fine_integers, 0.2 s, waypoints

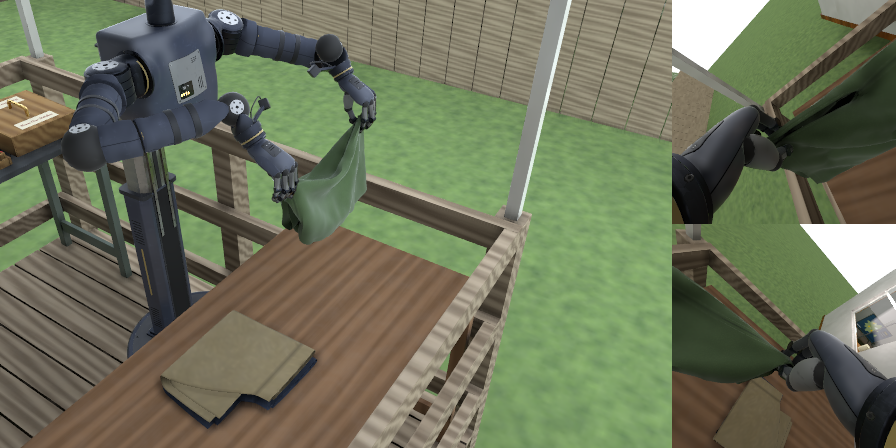R 551 -210 435, 0 0 -100, 100 7 0, 0, tips 19 53 119, 23 64 127, 4 48 123, -12 49 122, -27 51 109. L 550 175 435, 0 0 -100, -100 7 0, 0, tips 17 -44 122, 22 -59 126, 5 -57 124, -13 -52 122, -28 -54 109. Base. Camera 1229 -1211 1224, -38 71 -59, 88 48 2
55070,-21038,43505,21428,22947,26,0,1869,5262,11933,2305,6393,12730,362,4768,12254,-1227,4938,12184,-2737,5123,10925,54956,17480,43517,-21415,22940,-20,0,1725,-4414,12195,2242,-5884,12558,468,-5710,12432,-1268,-5229,12197,-2779,-5407,10942,0,0,0

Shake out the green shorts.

54974,-20862,43305,21337,23035,60,0,2088,7879,10178,1898,3225,11378,459,4323,11967,-1229,5077,12188,-2715,5266,10928,54860,17656,43917,-21433,22961,3,0,2075,-7799,10084,1939,-3478,11395,492,-4630,11915,-1258,-5245,12170,-2778,-5449,10943,0,1,0
